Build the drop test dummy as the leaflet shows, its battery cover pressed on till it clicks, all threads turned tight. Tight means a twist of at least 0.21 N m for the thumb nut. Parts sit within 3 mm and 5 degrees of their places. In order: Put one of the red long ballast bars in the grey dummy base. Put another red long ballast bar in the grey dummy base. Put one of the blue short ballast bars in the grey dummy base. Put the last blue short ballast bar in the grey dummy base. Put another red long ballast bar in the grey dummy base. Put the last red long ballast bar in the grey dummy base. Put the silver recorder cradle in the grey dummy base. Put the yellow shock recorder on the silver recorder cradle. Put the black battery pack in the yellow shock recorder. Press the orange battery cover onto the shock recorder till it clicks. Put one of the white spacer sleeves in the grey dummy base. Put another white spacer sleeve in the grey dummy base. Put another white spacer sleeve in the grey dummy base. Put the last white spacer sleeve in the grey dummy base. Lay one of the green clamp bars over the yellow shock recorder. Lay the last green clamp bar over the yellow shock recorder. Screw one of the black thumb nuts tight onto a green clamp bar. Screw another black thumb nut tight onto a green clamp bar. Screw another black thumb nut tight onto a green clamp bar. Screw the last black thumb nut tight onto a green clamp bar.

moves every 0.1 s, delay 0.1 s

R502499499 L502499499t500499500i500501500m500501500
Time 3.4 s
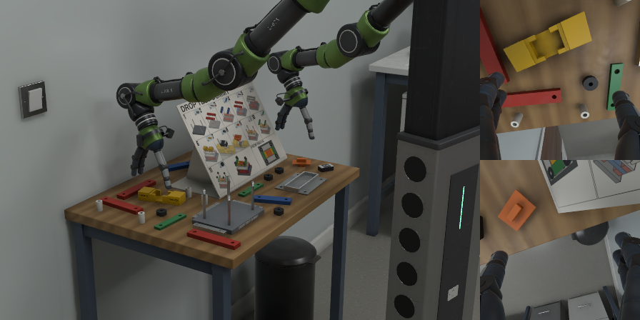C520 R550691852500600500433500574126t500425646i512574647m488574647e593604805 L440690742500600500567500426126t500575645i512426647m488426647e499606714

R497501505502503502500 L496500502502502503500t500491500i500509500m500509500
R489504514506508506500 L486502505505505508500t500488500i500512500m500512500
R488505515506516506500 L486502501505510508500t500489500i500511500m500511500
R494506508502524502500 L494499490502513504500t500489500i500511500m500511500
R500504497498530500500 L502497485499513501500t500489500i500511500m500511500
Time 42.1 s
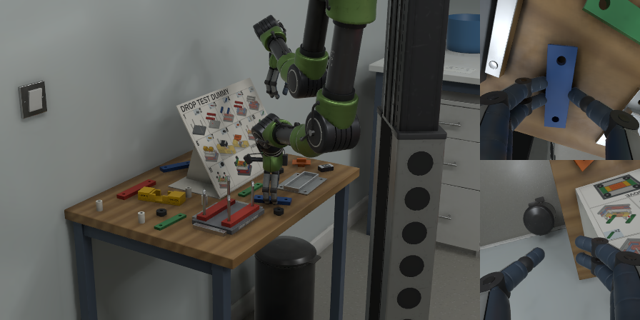C520 R537662869500600500433500426037t500472645i512527647m488527647e552629777 L526710753500600500523500597024t500518644i512478646m488478646e556630660

hold
L501491499
L500479500500501500500
L494459504500507500500
L487444506500514500500
L480436502499521500500
L475437494499524500500
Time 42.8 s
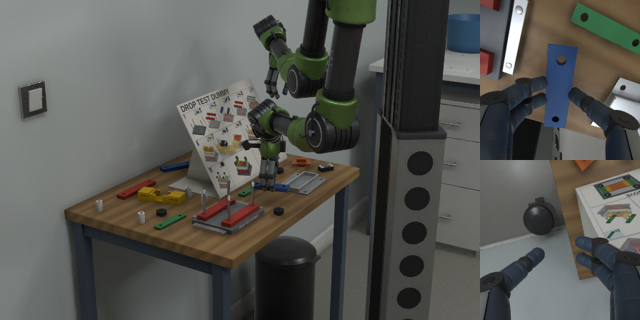C520 R537662869500600500433500426037t500472645i512527647m488527647e552629777 L524698754500600500531500595024t500518644i512478646m488478646e556630659

L468450479499522500500
L464466467499517500500
L466483463
R501498498 L472494467
L483499478499501500500
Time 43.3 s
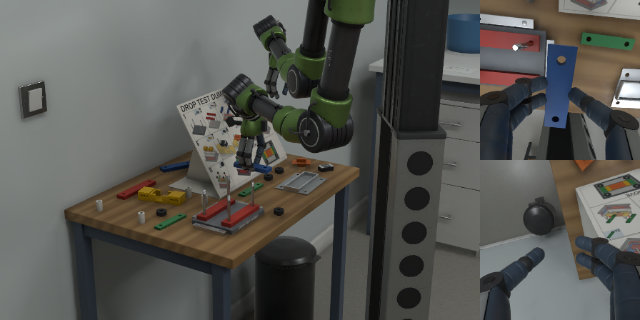C520 R537662869500600500433500426037t500472645i512527647m488527647e552629777 L511682745500600499554501584024t500518644i512478646m488478646e552630660

hold
hold
hold
hold
hold
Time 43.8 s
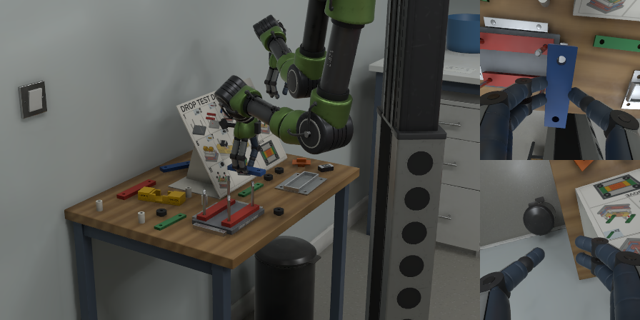C520 R537662869500600500433500426037t500472645i512527647m488527647e552629777 L507682741500600498554502584024t500518644i512478646m488478646e552630659

L496500492499499500500
L492501485
L489502481
L490502483
L494503488
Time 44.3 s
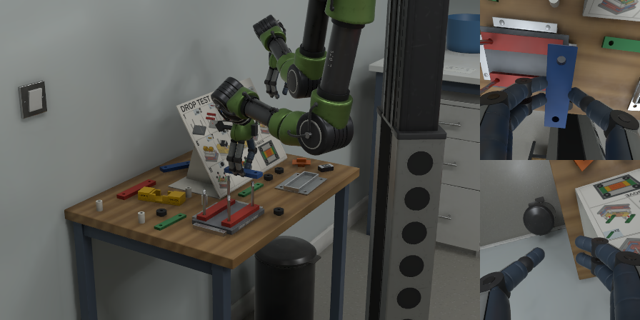C520 R537661869500600500433500426037t500472645i512527647m488527647e552629777 L504683737500600498553502585024t500518644i512478646m488478646e552630658

L498504493
L500504497
L501504499
L501504499
L501505499t500473487i500526489
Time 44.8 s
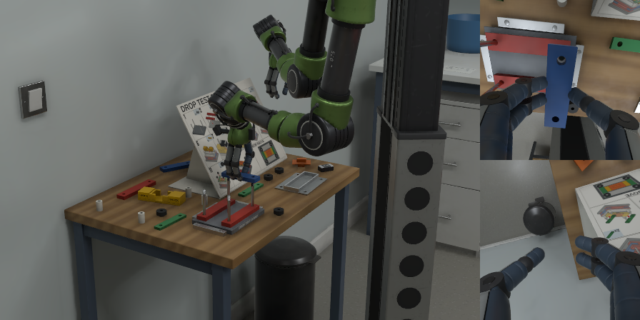C520 R537661869500600500433500426037t500472645i512527647m488527647e552629777 L503685735500600497553502585024t500518644i512478646m488478646e552630657

L501513499
L501522499
L501528499
L501530499
L501531499
